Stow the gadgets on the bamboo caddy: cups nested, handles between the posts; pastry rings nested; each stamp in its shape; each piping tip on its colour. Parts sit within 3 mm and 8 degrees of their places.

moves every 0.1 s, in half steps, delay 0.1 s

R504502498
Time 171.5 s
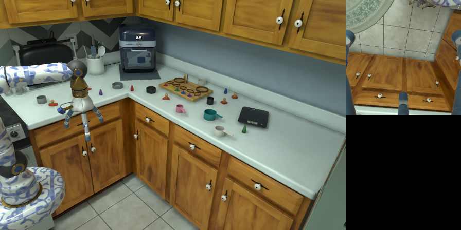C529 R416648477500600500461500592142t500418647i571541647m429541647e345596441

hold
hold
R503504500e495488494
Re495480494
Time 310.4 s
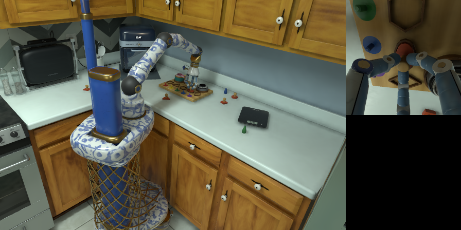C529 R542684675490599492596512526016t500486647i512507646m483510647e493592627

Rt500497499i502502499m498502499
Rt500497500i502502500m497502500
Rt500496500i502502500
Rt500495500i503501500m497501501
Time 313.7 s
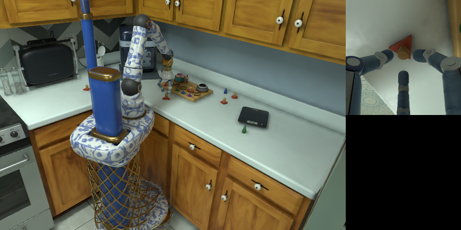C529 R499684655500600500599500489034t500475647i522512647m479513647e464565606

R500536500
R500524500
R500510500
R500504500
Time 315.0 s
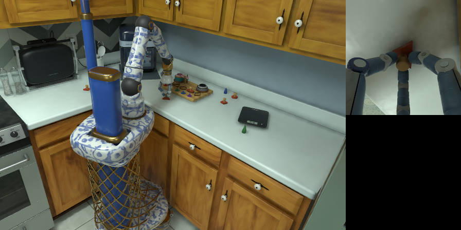C529 R499691655500600500599500489019t500482647i515508647m485509647e466568611

Rt500502499i497498498m503498498
Rt500505497i493496496m507496496
Rt500508495i489494493m511494493
Rt500509496i488494494m511493494
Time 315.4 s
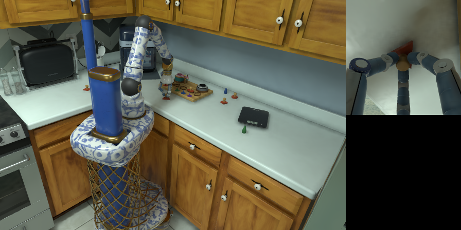C529 R499691655500600500599500489016t500483647i514508647m486508647e466568611

Ri489494494
hold
hold
R500488500
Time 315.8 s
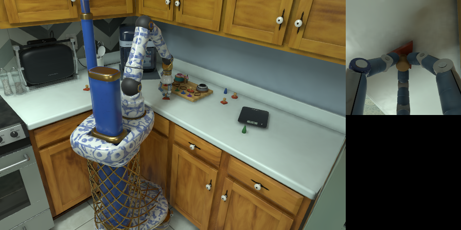C529 R499691655500600500599500489016t500484646i513507647m486508646e466568611

R500476503500502500500
R505462514500506500500
R513452527500512500500
R520450544500520500500
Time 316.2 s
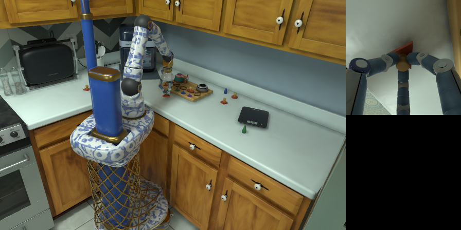C529 R500685657500600500599500487016t500484646i513507646m486508646e465567609

R525454561497526500500
R530468574497532500500
R534482579500534500500
R535490580501536498500
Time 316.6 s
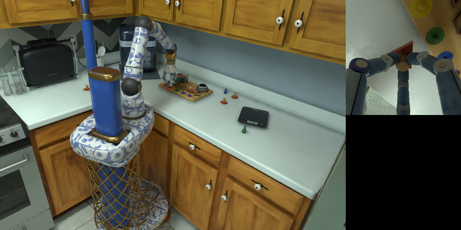C529 R505677670500600499594500467016t500484646i513507646m486508646e465569613

R534492582501536498500
R534496582500536500500e523546557
R534504579500534500500e526550556
R530512567501530498500
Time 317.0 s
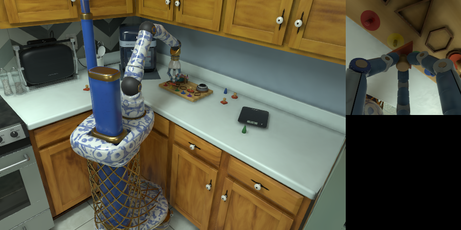C529 R512676687499600498583500444016t500484646i513507646m486508646e469578626

R523518554503524500500
R514518538503516500500
R511514525501510498500
R507508515501506498500
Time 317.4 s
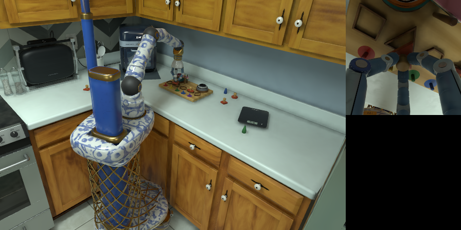C529 R517679697499600498573500432016t500484646i513507646m486508646e473587635

R503504510501504498500
R504502505
R500500503502502501500
hold
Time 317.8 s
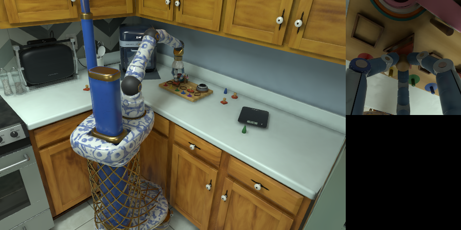C529 R518680699500600499571499430016t500484646i513507646m486508646e474590637

hold
hold
R500506500503498500500
R501512498
R501512498
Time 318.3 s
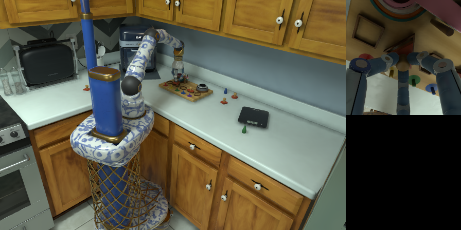C529 R518681700499600500571501430016t500484646i513507646m486508646e474589637

R500510500502500501500
R500508500
R500508500
R500508500
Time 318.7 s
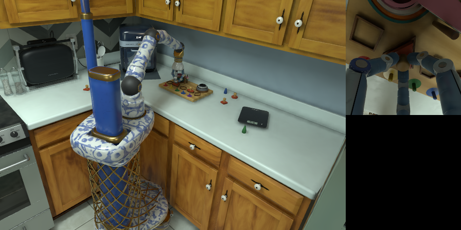C529 R518683699499600501571502430015t500484646i513507646m486508646e475590637

R500510500
hold
hold
hold
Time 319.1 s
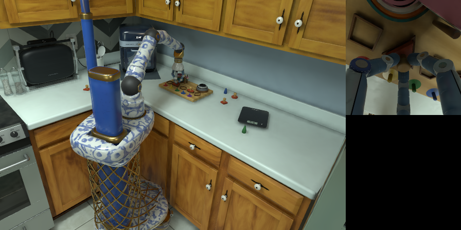C529 R518684699499600501571502430015t500485646i513508646m485509647e475590637

R500498503
R500488503
R500482503
R500480500
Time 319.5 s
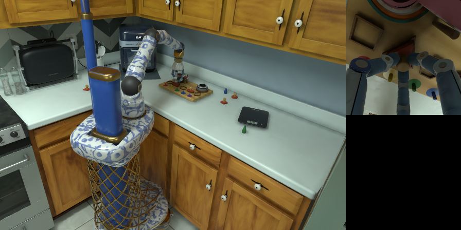C529 R518683699499600501571502430016t500484646i513508646m485508647e475589636

R500486497
hold
R500500500
hold
